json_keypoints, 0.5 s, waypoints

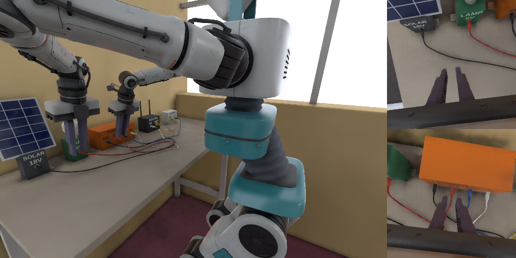R 581 59 71, 31 0 -95, 0 -100 0, 21. L 490 300 105, 17 0 -98, -1 -100 0, 21. Base. Camera -94 585 352, 46 -84 -30, -87 -48 2
{"right": {"points": [543.2, 58.8, 185.1, 580.9, 79.2, 71.2, 580.8, 38.5, 71.1]}, "left": {"points": [468.9, 299.6, 222.7, 489.5, 279.3, 104.5, 490.1, 320.1, 104.6]}, "base": [0.0, 0.0, 0.000]}

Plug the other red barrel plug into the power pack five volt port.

{"right": {"points": [476.9, 59.1, 229.8, 514.1, 79.3, 115.7, 513.9, 38.7, 115.7]}, "left": {"points": [468.9, 299.8, 222.5, 489.5, 279.5, 104.3, 490.0, 320.3, 104.4]}}
